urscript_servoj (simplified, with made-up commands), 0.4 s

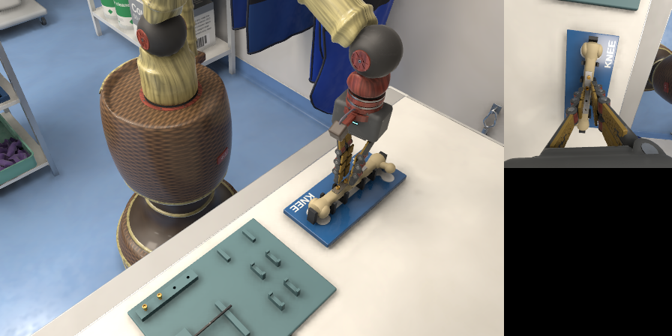R joints 17 16 21 79 0 62 -98, 629 -187 77, 0 0 -100, -99 15 0, 13. Torso joints 46. Base. Camera 757 -825 730, -34 61 -72, 88 48 0
servoj([0.3025, 0.2878, 0.3732, 1.3802, -0.0030, 1.0908, -1.7167])
rq_move(230)
set_torso([0.046])
set_base([0.000, 0.000, 0.0000])

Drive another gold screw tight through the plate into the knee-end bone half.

servoj([0.3040, 0.3005, 0.3406, 1.4057, -0.0044, 1.0869, -2.0381])
